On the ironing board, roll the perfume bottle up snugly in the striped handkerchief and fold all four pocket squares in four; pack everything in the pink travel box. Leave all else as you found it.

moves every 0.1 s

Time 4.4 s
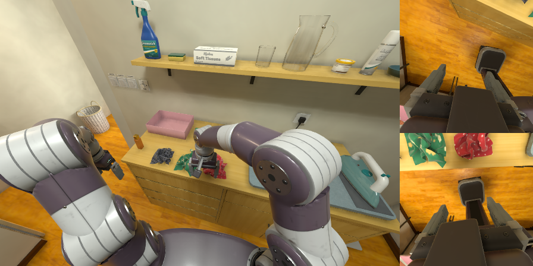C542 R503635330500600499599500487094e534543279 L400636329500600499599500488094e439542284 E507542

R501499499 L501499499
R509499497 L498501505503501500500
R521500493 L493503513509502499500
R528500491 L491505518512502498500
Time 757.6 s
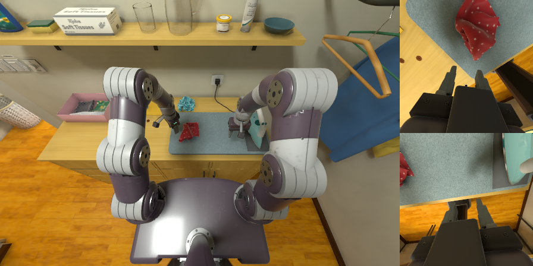C558 R545655344500600500600500502046e546544300 L460666360500600501563501422046e456554316 E500557

hold
hold
hold
R493501501500493500500
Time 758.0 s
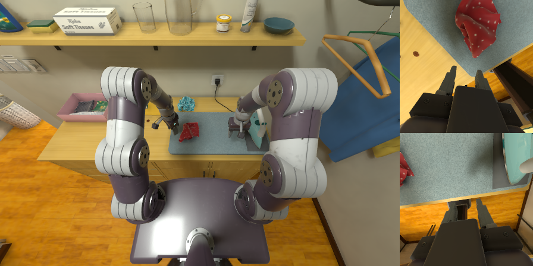C558 R545656344500600500600500502046e546544300 L460666359500600500565500424046e456553316 E500557

R486503502500486500500
R483504503500483500500
R483504504500483500500
R483504504500482500500
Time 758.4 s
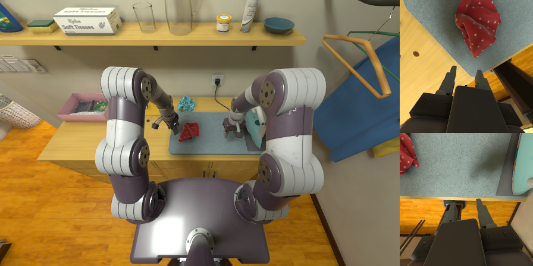C558 R538657346500600500597500524046e542546302 L460666359500600500565500424046e456553316 E500557

R483504504500483500500
R482505504500483500500
R482505504501483501500
R482506504501483501500
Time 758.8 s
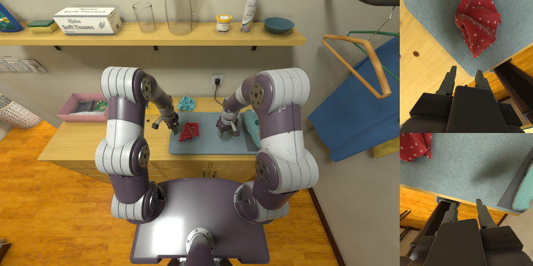C558 R531660348500600500588500548046e539548305 L460666359500600500565500424046e456553316 E500557

R482506504500483500500
R482506504500483500500
R481506504500483501500
R480507504500483501500
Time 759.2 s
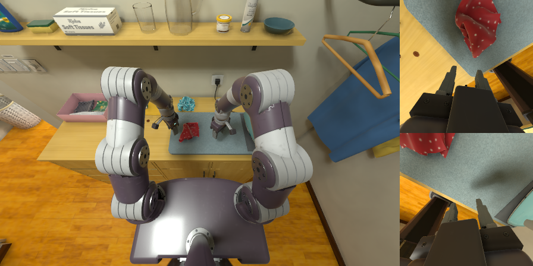C558 R523663350500600500572500569046e534551308 L460666359500600500565500424046e456553316 E500557

R478507505500483501500
R477507506499483501500
R475506506499483500500
R474507506500483500500
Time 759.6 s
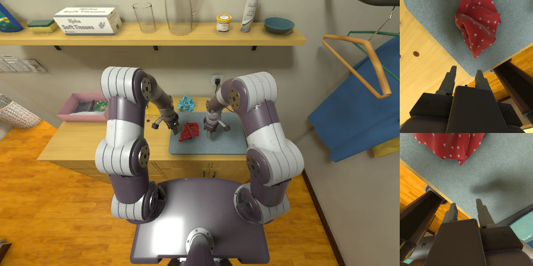C558 R513666353500600498552501585046e528555312 L460666359500600500565500424046e456553315 E500557

R474508506500482501500
R476509506499482501500
R477509506499483501500
R479510505499483501500
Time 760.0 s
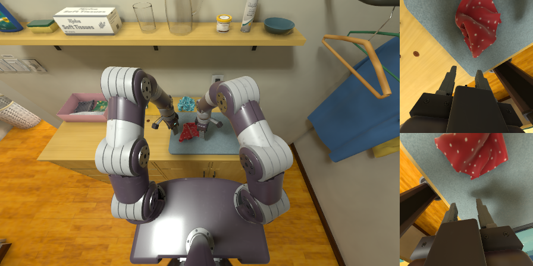C558 R502670356500600497528503596046e522561315 L460666359500600500565500424046e456553315 E500557

R482512504500483501500
R486514503500483501500
R491516502499484501500
R495523501500490501500
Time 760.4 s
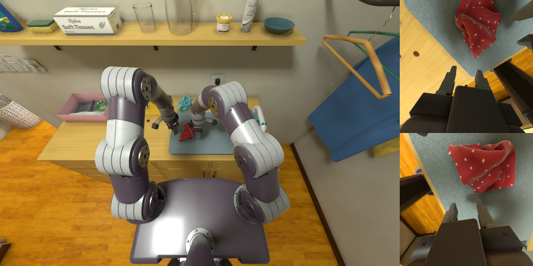C558 R496676357500600495503505600046e518568319 L460666359500600500565500424046e456553315 E500557

R497528501
R499519500
R500506499500500500500
hold
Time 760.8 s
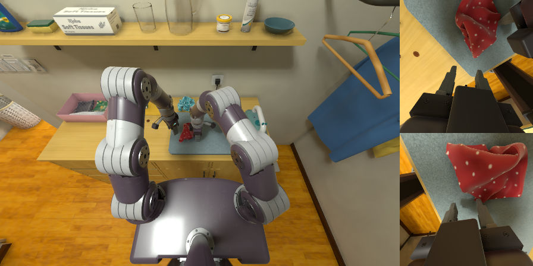C558 R495684358500600495500505600046e516573321 L460666359500600500565500424046e456553315 E500557

R501499498
hold
hold
hold
R501499499
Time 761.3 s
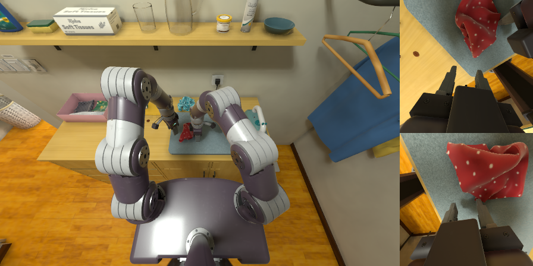C558 R495684358500600496500504600046e516573321 L460666359500600500565500424046e456553315 E500557

hold
R501499499
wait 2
R502503500
R503506501
R503507501
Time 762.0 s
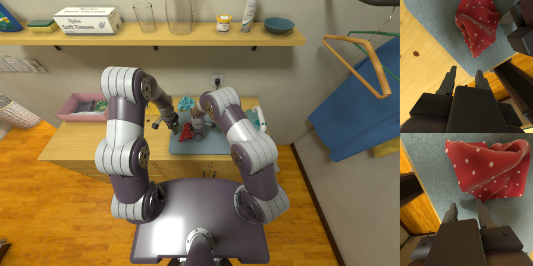C558 R496686358500600495500505600046e516574322 L460666359500600500565500424046e456553315 E500557

R502507501
R502506500
R501504499
R501504498
